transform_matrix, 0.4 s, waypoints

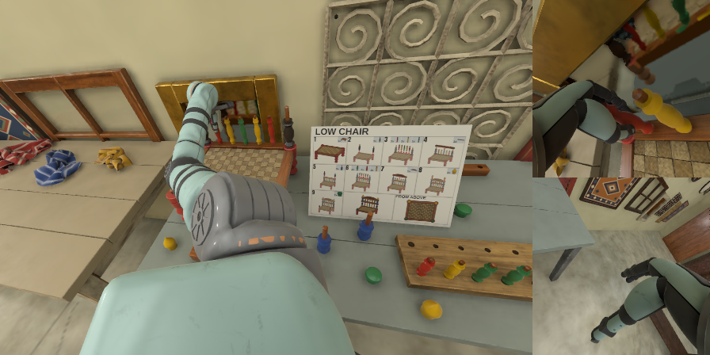R 534 -213 333, -1 0 -100, 100 0 -1, 81, tips 13 -10 103, 18 89 104, 3 90 105. L -65 860 213, -3 3 -100, 21 -98 -3, 12, tips 11 -26 104, 20 -51 105, 5 -50 105. Base. Head 81 43. Camera 75 82 641, 2 72 -69, 98 -15 -14
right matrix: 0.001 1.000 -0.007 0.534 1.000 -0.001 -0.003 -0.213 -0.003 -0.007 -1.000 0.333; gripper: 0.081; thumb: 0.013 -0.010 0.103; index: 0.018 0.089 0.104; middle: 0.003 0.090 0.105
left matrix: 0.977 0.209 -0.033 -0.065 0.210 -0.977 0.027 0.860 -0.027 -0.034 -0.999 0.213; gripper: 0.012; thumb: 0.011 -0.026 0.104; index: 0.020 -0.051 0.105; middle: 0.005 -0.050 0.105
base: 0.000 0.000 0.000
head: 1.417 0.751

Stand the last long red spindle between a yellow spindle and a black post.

right matrix: 0.001 1.000 -0.006 0.534 1.000 -0.001 -0.004 -0.212 -0.004 -0.006 -1.000 0.333
left matrix: 0.977 0.209 -0.032 -0.066 0.210 -0.977 0.023 0.860 -0.027 -0.029 -0.999 0.212; gripper: 0.016; thumb: 0.012 -0.023 0.104; index: 0.019 -0.054 0.105; middle: 0.005 -0.052 0.105
